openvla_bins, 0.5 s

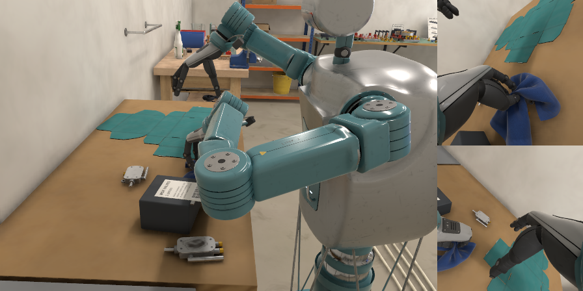R -59 -150 989, -2 92 40, -100 -3 1, 96, tips 15 -12 123, 21 106 124, 4 106 125. L -51 58 969, -4 91 41, 75 30 -58, 1, tips 22 -41 123, 28 -60 126, 3 -54 123. Base. Camera 1331, 2 -92 -40

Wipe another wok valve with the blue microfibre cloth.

128 128 128 128 128 128 255 128 128 128 128 128 128 128 128 128 126 138 104 128 128 128 0 128 128 128 127 129 128 128 128 128 128 128 128
